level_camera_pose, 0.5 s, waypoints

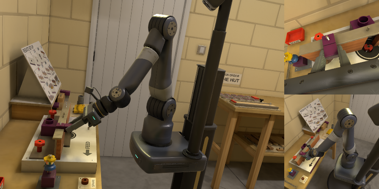R -218 413 905, -77 62 -15, -19 0 98, 31. Base. Camera 542, 4 26 96, 99 -15 0
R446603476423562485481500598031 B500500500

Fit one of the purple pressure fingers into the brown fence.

R446603476423561485481500598044
